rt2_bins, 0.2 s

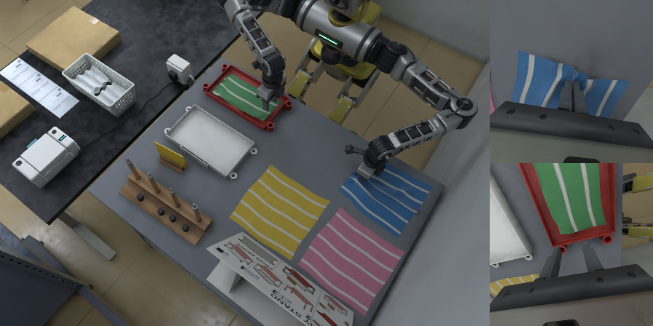R 406 -37 103, 0 0 -100, -100 -1 0, 40. L 399 375 16, -1 0 -100, -100 -1 1, 2. Base. Camera 1097 405 1236, -35 -29 -89, -62 78 -1

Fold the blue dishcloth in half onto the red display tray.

0 128 128 128 128 128 128 163 128 114 128 128 128 128 255 128 128 128
